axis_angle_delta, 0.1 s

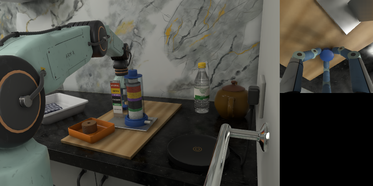R 685 -19 31, -2 0 -100, 3 100 0, 36, tips 0 -24 147, 23 13 147, -23 14 147. Base. Camera -265 -252 369, 95 16 -28, 14 -99 -7

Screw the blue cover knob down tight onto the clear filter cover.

position: 0.0 0.0 0.0; gripper: 2.1; thumb: 0.0 0.4 -0.2; index: -0.6 -0.3 -0.3; middle: 0.6 -0.3 -0.2
